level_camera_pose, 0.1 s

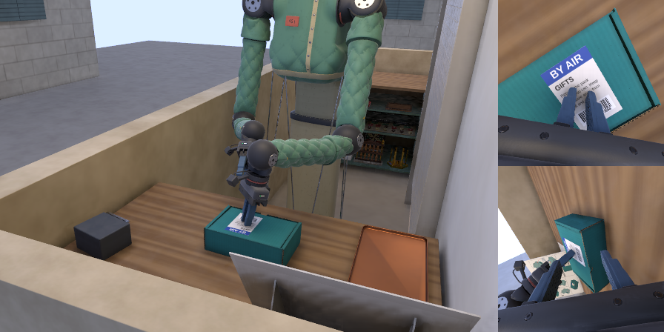R -12 573 1249, -17 53 -83, 21 85 49, 60. L 5 621 1056, -20 98 -7, -36 0 93, 16. Base. Camera 709, 1 39 92, 100 -2 0
R497643562483553417521585549060 L501655514480598493464500593016 B500500500

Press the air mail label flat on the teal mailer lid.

R490640569482552417521585549063 L501653515480598493464500593016
